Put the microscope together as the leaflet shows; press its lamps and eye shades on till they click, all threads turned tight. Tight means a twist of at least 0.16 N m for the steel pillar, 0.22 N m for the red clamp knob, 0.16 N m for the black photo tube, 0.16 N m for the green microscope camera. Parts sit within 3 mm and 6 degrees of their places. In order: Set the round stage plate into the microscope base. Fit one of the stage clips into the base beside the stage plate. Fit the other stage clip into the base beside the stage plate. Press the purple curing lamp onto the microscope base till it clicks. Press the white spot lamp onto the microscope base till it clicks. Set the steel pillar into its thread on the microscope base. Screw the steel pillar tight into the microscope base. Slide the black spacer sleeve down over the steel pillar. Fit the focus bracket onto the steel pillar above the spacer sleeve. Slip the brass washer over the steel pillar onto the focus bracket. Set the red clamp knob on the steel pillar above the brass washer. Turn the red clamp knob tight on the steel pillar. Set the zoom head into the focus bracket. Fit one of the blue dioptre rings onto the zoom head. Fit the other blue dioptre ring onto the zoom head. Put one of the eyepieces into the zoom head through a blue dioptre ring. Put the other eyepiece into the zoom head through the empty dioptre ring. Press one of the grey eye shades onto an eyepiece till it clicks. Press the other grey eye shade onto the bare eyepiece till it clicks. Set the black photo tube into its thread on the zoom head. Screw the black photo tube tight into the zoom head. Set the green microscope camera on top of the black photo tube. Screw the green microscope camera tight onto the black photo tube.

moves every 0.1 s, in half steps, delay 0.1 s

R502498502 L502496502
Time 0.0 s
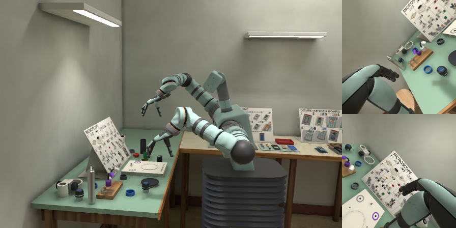C510 R475577656500600500400500505081t513490603i518589604m503590605e526530725 L492602551500600500600500494080t513510603i518411604m503410605e571583507

hold
R506502499495500497500
R511508492488500492500
R516514485481498487500
R523520480476498482500
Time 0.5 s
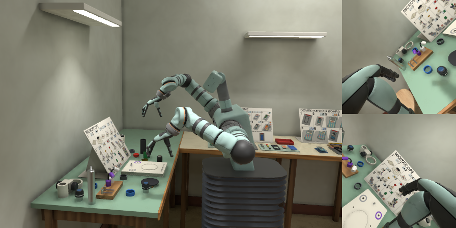C510 R477579654504600494400505505081t513490603i518589604m503590605e524533727 L492602551500600500600500494080t513510603i518411604m503410605e571583507

R528524475469500477500
R533522470460502471500e482542526
R539516467453504464500
R545508466448506458500
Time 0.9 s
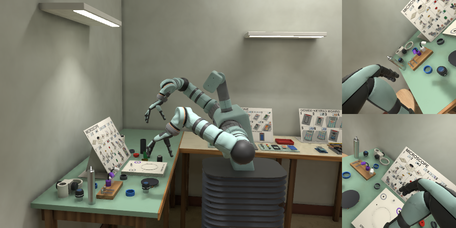C510 R485584645527590465404529501081t513490603i518589604m503590605e520542732 L492602551500600500600500494080t513510603i518411604m503410605e571583507

R547498467441508454500
R546484474436512446500
R540466483433518441500
R532450494430522435500
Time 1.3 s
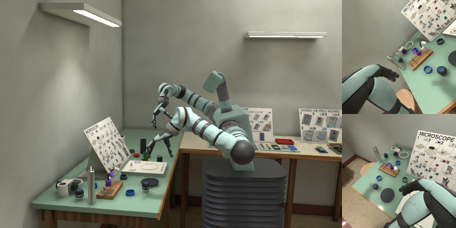C510 R494581638547556432419557490081t513490603i518589604m503590605e518558742 L492602551500600500600500494080t513510603i518411604m503410605e571583507

R520436509426526428500
R503426530425530422500
R487422553424534418500
R473422576424536414500
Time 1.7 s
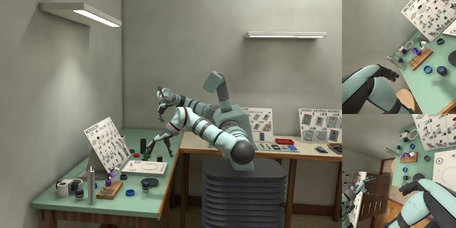C510 R496565641540484410454581465081t513490603i518589604m503590605e523576754 L492602551500600500600500494080t513510603i518411604m503410605e571583507

R458430597425536412500
R448444617425536410500
R443462634425536408500
R443482646427534407500
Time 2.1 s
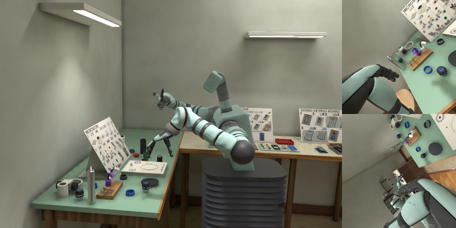C510 R484549664484428432492570429081t513490603i518589604m503590605e539591766 L492602551500600500600500494080t513510603i518411604m503410605e571583507

R447504650427534407500
R457526648429534407500
R470544641429532409500
R483560633427532411500e587512521
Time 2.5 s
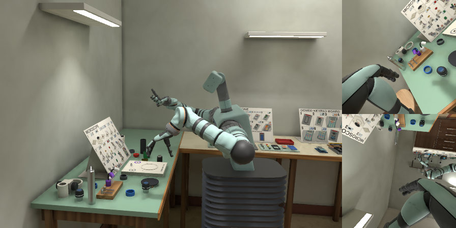C510 R471553698422440483505523403081t513490603i518589604m503590605e560596775 L492602551500600500600500494080t513510603i518411604m503410605e571583507

R495574623423530410500e582514514
R511586610421526410500e579512510
R529590596420526415500e578512506
R545588581422526418500e576508503
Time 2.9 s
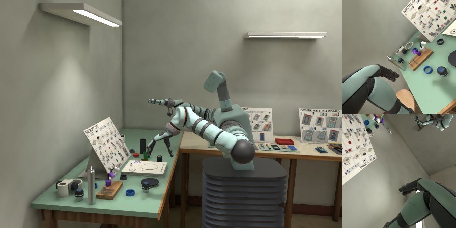C510 R471573725402505518481469407081t513490603i518589604m503590605e579597777 L492602551500600500600500494080t513510603i518411604m503410605e571583507

R560580573427526422500e571500498
R571568567434528426500e568492496
R579554567441534431500
R584536570452536435500
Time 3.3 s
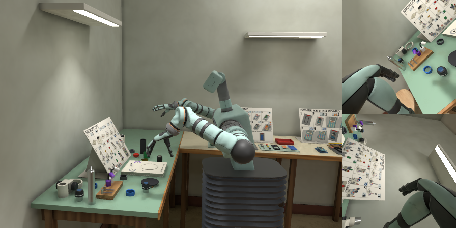C510 R485592741427567516440449439081t513490603i518589604m503590605e595597777 L492602551500600500600500494080t513510603i518411604m503410605e571583507

R588516570461536442500
R589500565470536448500
R587490558478534455500
R583482546483530460500
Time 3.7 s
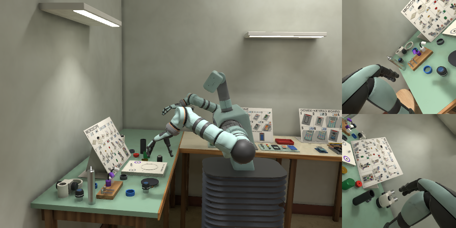C510 R505596755464593508410468472081t513490603i518589604m503590605e608590774 L492602552500600500600500494080t513510603i518411604m503410605e571583507

R578476537486524466500
R570474528489520472500
R563474521491518475500
R554474517494514479500e517480495
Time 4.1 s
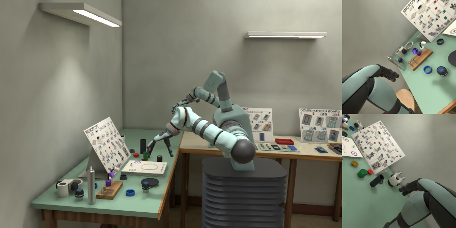C510 R522592762488599503401488491081t513490603i518589604m503590605e616583772 L492602552500600500600500494080t513510603i518411604m503410605e571583507

R545478510497510484500
R536482506498508488500
R525486506498506490500
R515490503
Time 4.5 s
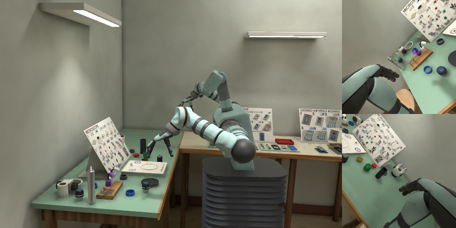C510 R531588765498600500400498498081t513490603i518589604m503590605e618580771 L492602552500600500600500494080t513510603i518411604m503410605e571582507

hold
hold
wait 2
R504496499
R504494499
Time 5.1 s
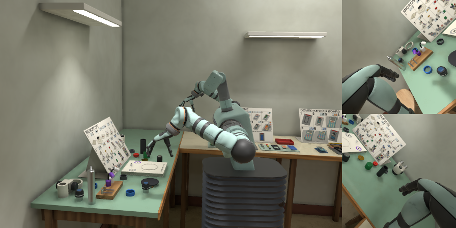C510 R532587765500600500400500499081t513490603i518589604m503590605e618580771 L492602552500600500600500494080t513510603i518411604m503410605e571582507

hold
hold
R502496500
R504488499 L504488499
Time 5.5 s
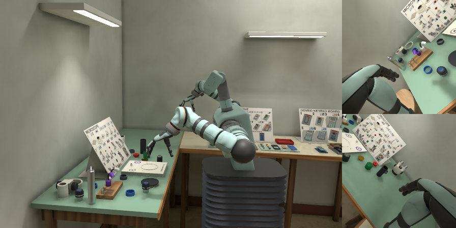C510 R532587765500600500400500499081t513490603i518589604m503590605e618580771 L492602552500600500600500494080t513510603i518411604m503410605e571582507

R506476499e508470499 L506474499500500502500e508468501
R506462499500500502500e514450500 L504460499e514442500
R508450499e513440502 L506448499e513428502
R506444499e505440503 L506444501e509428503
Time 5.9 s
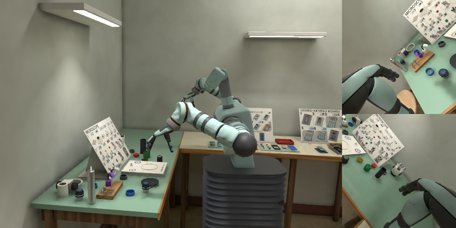C510 R534577765499600500400499499081t513490603i518589604m503590605e621570771 L492592551499600500600501494080t513510603i518411604m503410605e573572508

R502456500e501454504 L502458500e507442503
R498468500e501464504 L498468500e506454501
R498468500e503466504 L500466500e506454501
R502466500e503464504 L502464500e508452501
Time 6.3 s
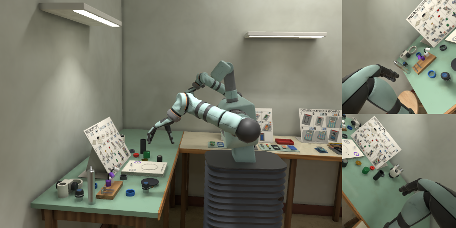C510 R533571765499600500400500499081t513490603i518589604m503590605e621561772 L492585552500600500600500494080t513510603i518411604m503410605e574560508

R504464499e505462503 L504466499e508450501
R504462499e503460504 L504464499e509444503
R502464500e501462504 L502464500e507444503
R500466500e501462504 L500466500e507446503
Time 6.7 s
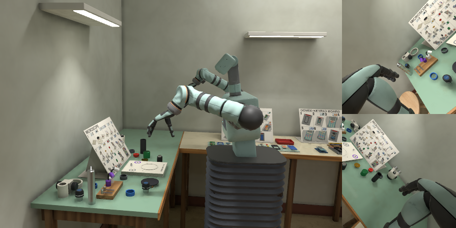C510 R533563765499600500400499499081t513490603i518589604m503590605e621552772 L492578552500600500600500495080t513510603i518411604m503410605e576548509

R498464500e499462504 L500464500e507442503
R500462498e499460504 L500462498e507436505
R502466500500500500500e501460504 L500466498500500500500e507434505
R500478500e501472504 L502480500e505448505
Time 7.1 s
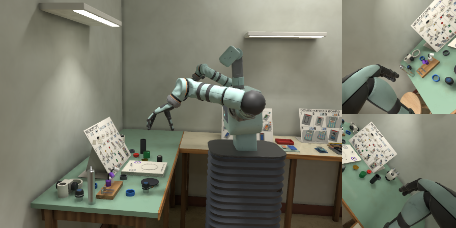C510 R533555765500600500400500499081t513490603i518589604m503590605e622544773 L492570551500600500600500494080t513510603i518411604m503410605e577534510

R500492500500500500500e498490502 L502492500500500500500e499476504
L500500500
R500496498
hold
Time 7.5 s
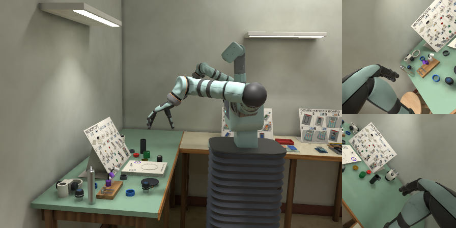C510 R533555765500600500400500499081t513490603i518589604m503590605e621542773 L492570552500600500600500494080t513510603i518411604m503410605e577531510

hold
B500500498
B503503490
B507507476
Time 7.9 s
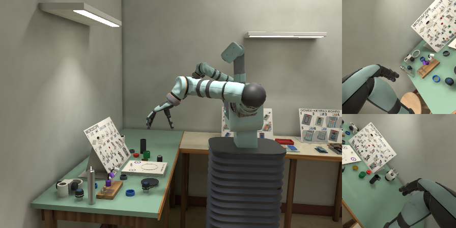C510 R534555765500600500400500500081t513490603i518589604m503590605e623542773 L490570553500600500600500493080t513510603i518411604m503410605e575531510

B511510461
B515513448
B518516439
B520518433
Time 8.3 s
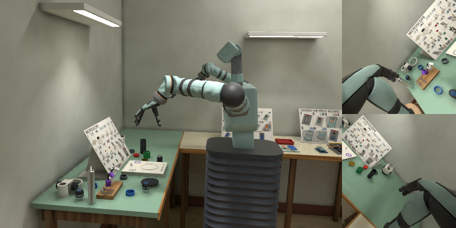C510 R549555769500600500402500518081t513490603i518589604m503590605e635542763 L468570568500600500597500476080t513510603i518411604m503410605e549531510

B521518430
B520518431
B519517436
B516514444
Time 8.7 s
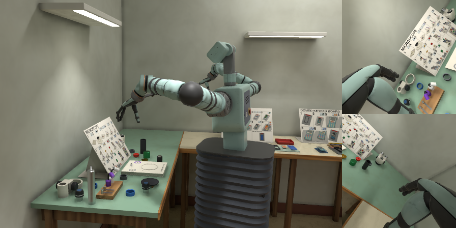C510 R564555770500600500407500536081t513490603i518589604m503590605e650542746 L448570587500600500591500458080t513510603i518411604m503410605e513531517

B513511455
B509508469
B505505484
hold
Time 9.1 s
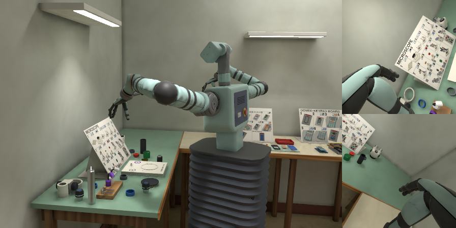C510 R573555770500600500411500545081t513490603i518589604m503590605e656542737 L439570599500600500586500449080t513510603i518411604m503410605e496531523

hold
hold
hold
hold
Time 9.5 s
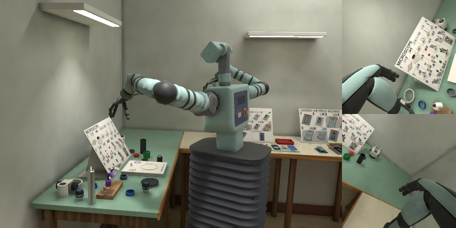C510 R573555770500600500411500545081t513490603i518589604m503590605e656542737 L440570599500600500586500449080t513510603i518411604m503410605e496531523

hold
hold
hold
hold
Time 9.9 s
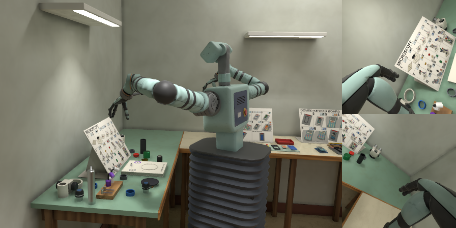C510 R573555770500600500411500545081t513490603i518589604m503590605e656542737 L439570599500600500586500449080t513510603i518411604m503410605e496531523

Lt500501500i500498500
Lt500507497i500492496m500495498
Lt500513493i500486493m500489494
Lt499517489i500482487m500483488
Lt499514489i500485489m500487490
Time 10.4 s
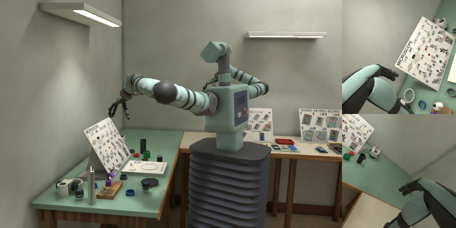C510 R573555770500600500411500545081t513490603i518589604m503590605e656542738 L439570599500600500586500449080t513519599i518402600m503403602e496531523

Lt499509492i500491492m500491493
Li500495495m500494495
Lm500496497
Lt501501500i500501501m500499500
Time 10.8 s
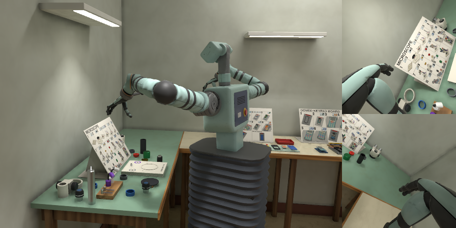C510 R573555770500600500411500545081t513490603i518589604m503590605e656542738 L439570599500600500586500449080t512531590i518390590m503391592e496531523

L509498486500506500500t501495505i500508507m500507506
L522500463500514500500t501490508i500512509m500511509
L541506438502528499500i500503501m500502500
L559512417502542499500t500487506i500509503m500504500
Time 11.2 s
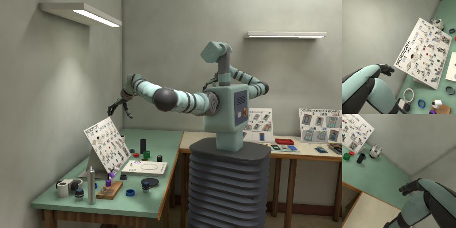C510 R573555771500600500411500545081t513490603i518589604m503590605e656542738 L444571592500600501580500440080t513523596i518399597m503398598e500549518

L578524418500554500500t500502498i500503502m500504502
L591538435499562498500t500503498i500502502m500503503
L589550475499566498500t500503499i500500501m500502503
L577562519500566497500t500499501m500501502e530564510
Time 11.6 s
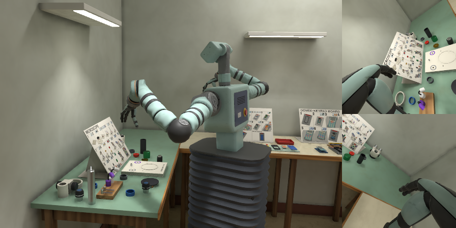C510 R573555770500600500411500545081t513490603i518589604m503590605e656542737 L462579579499600502546502411080t513522596i518401598m503400599e516572514

L562572551500568497500t500495503i500501501m500501501
L544576567502568499500t501485506i500511504m500507502
L531580570502568499500t500500501i500500501m500501500
L524586570503568498500t500503499i500498499e455552550
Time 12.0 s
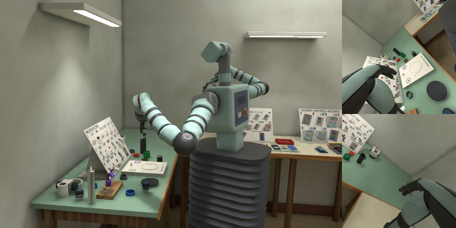C510 R573555770500600500411500545081t513490603i518589604m503590605e656542737 L473597592501600502496502400080t513513601i518407601m503404601e513583520

L517594565504566499500e459562559
L512602559503562500500e470564563
L509608541501554502500t500501499e488562560
L505612524504542502500e509562554
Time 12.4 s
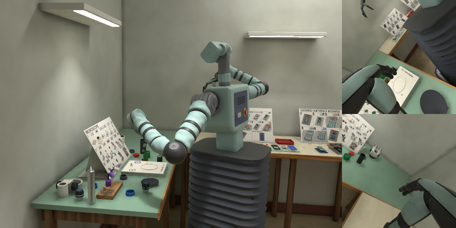C510 R573555770500600500411500545081t513490603i518589604m503590605e656542737 L475620605503600503451504413080t513520599i518402599m503402600e507597533

L503608510503526500500e524556545
L502596503500510503500e532548536
L503574500500502503500e532538528
L502552499e524526522
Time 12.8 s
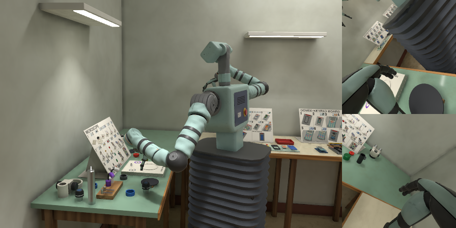C510 R573555770500600500411500545081t513490603i518589604m503590605e656542738 L476640606503600504441505420080t513520598i518402599m503402600e513608542

L500530497e515514513
hold
hold
hold
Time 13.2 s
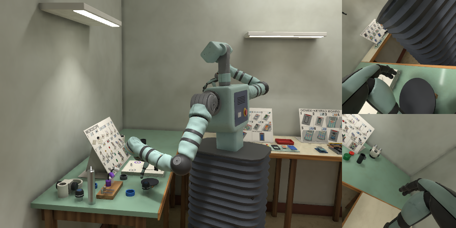C510 R573555770500600500411500545081t513490603i518589604m503590605e656542737 L476646606503600504441505419080t513520598i518402599m503402600e515610543

hold
hold
L500494497
hold
hold
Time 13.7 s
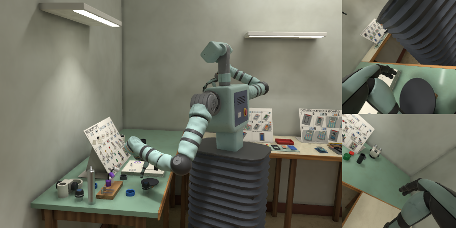C510 R573555770500600500411500545081t513490603i518589604m503590605e656542737 L476646606503600504441504419080t513520598i518402599m503402600e515610543

L502500499
L504514499
L506530501
L504536502
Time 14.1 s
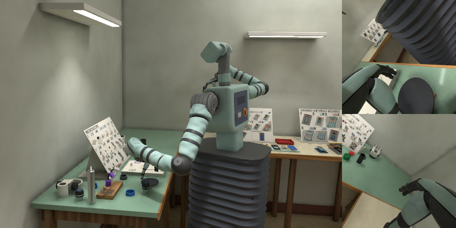C510 R573555770500600500411500545081t513490603i518589604m503590605e656542737 L476649606503600504441505419080t513520598i518402599m503402600e516611544

L503536500
L502530499
L502524499e512512516
L502512499
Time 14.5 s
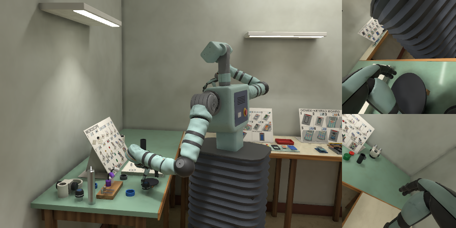C510 R573555770500600500411500545081t513490603i518589604m503590605e656542737 L477657607503600504441505419080t513520598i518402599m503402600e519614548

L502502499
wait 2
L499498498
L499502498
L500506500
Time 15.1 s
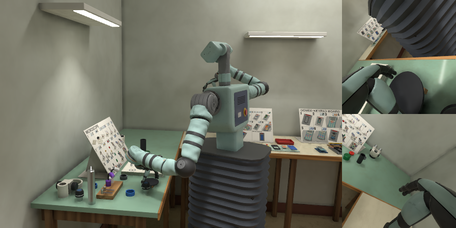C510 R573555770500600500411500545081t513490603i518589604m503590605e656542737 L477658607503600504441504419080t513520598i518402599m503402600e519614548

L502506499
L502506499
L502508499
L502508499
